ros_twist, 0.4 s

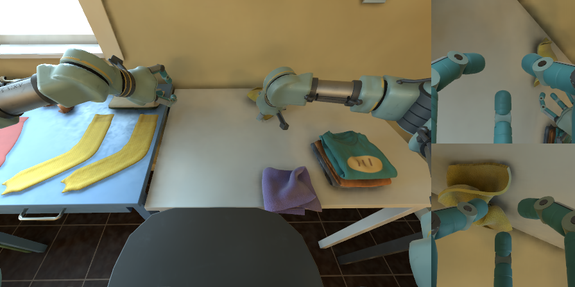R 639 -193 882, 63 -12 -76, 15 99 -2, 34, tips 0 -25 147, 21 12 147, -21 12 147. L 576 151 1001, 74 -36 -57, 52 -24 82, 40, tips 0 28 146, 24 -14 146, -24 -14 147. Base. Head 0 49. Camera 104 0 1294, 66 0 -75, 0 -100 0

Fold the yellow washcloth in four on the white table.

right_twist: {linear: {x: 0.048, y: -0.001, z: -0.063}, angular: {x: 0.00, y: 0.00, z: 0.00}}
right_gripper: {position: 0.034}
right_thumb: {thumb_x: 0.000, thumb_y: 0.000, thumb_z: 0.000}
right_index: {index_x: 0.000, index_y: 0.000, index_z: 0.000}
right_middle: {middle_x: 0.000, middle_y: 0.000, middle_z: 0.000}
left_twist: {linear: {x: 0.000, y: 0.000, z: 0.000}, angular: {x: 0.00, y: 0.00, z: 0.00}}
left_gripper: {position: 0.040}
left_thumb: {thumb_x: 0.000, thumb_y: 0.000, thumb_z: 0.000}
left_index: {index_x: 0.000, index_y: 0.000, index_z: 0.000}
left_middle: {middle_x: 0.000, middle_y: 0.000, middle_z: 0.000}
cmd_vel: {linear: {x: 0.000, y: 0.000}, angular: {z: 0.000}}
head: {pan: 0.00, tilt: 0.00}
